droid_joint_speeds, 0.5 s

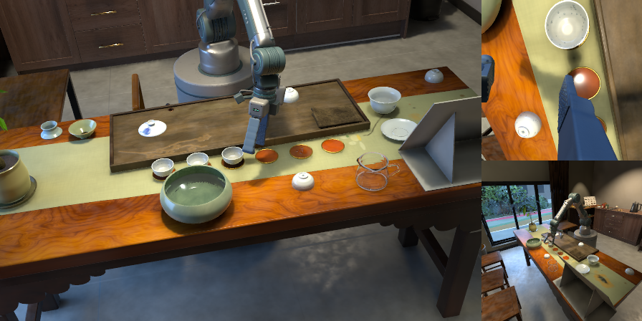R joints 12 31 101 -15 44 -39, 582 -162 56, 5 -19 -98, -61 77 -18, 81. Torso joints 47. Base. Camera 1690 -800 977, -70 36 -61, 50 86 -6

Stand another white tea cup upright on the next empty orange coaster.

[-0.37, 0.36, -0.46, -0.69, 0.59, -0.04, 0.10, 0.000, 0.000, 0.000, 0.000]
